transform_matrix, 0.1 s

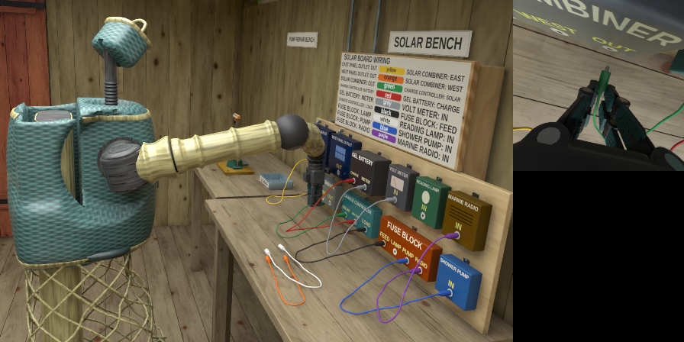R 879 49 89, 6 0 -100, -8 -100 0, 14. Base. Camera -95 -1675 726, 36 90 -26, 93 -36 5
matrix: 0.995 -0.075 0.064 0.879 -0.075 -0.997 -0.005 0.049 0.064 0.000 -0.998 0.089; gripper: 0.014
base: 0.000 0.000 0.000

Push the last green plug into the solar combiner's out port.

matrix: 0.995 -0.075 0.064 0.891 -0.075 -0.997 -0.004 0.053 0.064 0.000 -0.998 0.090; gripper: 0.000
